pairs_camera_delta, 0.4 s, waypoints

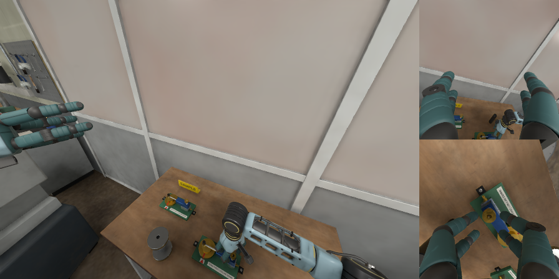R 80 432 544, 0 86 50, -85 27 -45, 35, tips 19 -26 131, 19 25 131, -19 25 131, -19 -25 131. L -279 -35 291, 62 -33 71, 73 -7 -68, 112, tips 19 66 131, 19 -66 131, -19 -66 131, -19 66 131. Base. Camera 736, 0 -86 -50

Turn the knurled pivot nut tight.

R: position x=-9 y=+9 z=-15 rotation rx=-0.5 ry=-55.3 rz=-31.7 grip=+1 thumb thumb_x=+0 thumb_y=+0 thumb_z=+0 index index_x=+0 index_y=+0 index_z=+0 middle middle_x=+0 middle_y=+0 middle_z=+0 ring ring_x=+0 ring_y=+0 ring_z=+0 | L: position x=+0 y=+0 z=+0 rotation rx=+0.0 ry=+0.0 rz=+0.1 | base forward=+0 left=+0 turn_left=+0.0
